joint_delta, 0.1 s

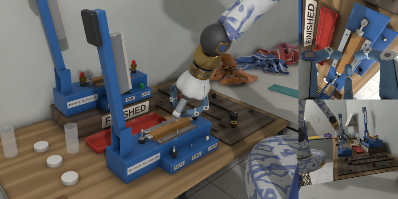R joints -18 12 51 132 -45 29 -104, 264 344 120, 29 22 -93, -82 -45 -36, 30, tips 0 -23 133, 20 12 133, -20 12 133. Torso joints 468. Base. Camera -494 504 528, 90 -8 -43, -8 -100 3

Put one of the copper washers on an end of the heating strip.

R528540470423533544502499t500500500i500500500m500500500 B500500500
